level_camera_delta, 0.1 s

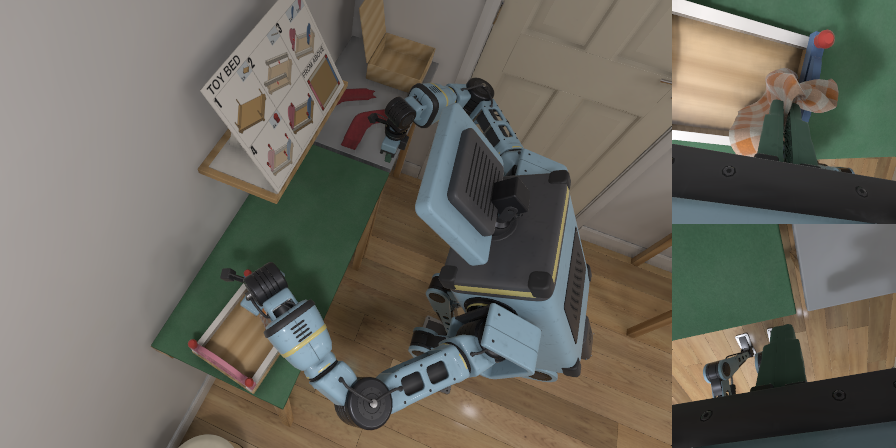R 244 1095 898, 0 100 1, 39 -1 92, 0. L -127 1015 379, -16 95 25, 51 -13 85, 4. Base. Camera 1965, 5 86 50, 100 -6 0

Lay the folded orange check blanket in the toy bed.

R500500500 L488524480497500499496 B500500500
